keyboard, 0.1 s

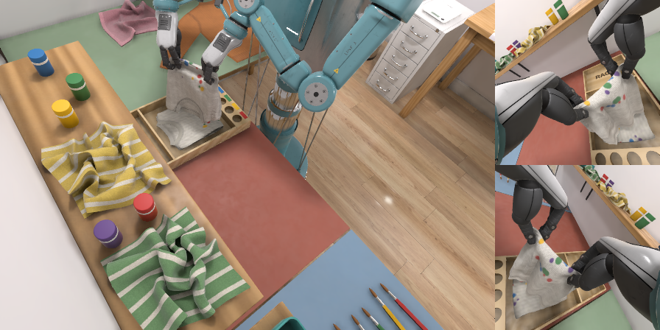R -136 622 703, 14 99 -3, -16 0 -99, 3, tips 14 32 125, 21 49 125, 4 51 125. L -36 622 665, -12 99 7, 52 0 85, 3, tips 17 -34 125, 22 -51 126, 4 -53 124. Base. Camera 866, 10 85 52, 99 -11 0

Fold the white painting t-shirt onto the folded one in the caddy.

R> a1 s1 e1 x3 L> a3 s2 x3
